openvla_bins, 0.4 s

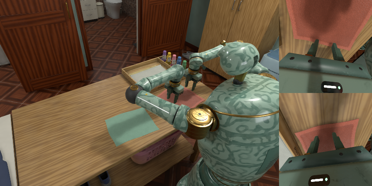R 344 -41 1205, 0 77 64, 66 48 -58, 44. L 204 39 1110, -1 76 65, 66 49 -57, 44. Base. Camera 795, 0 -77 -64

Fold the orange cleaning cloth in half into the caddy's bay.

128 144 141 128 128 128 103 128 144 141 128 128 128 103 128 128 128
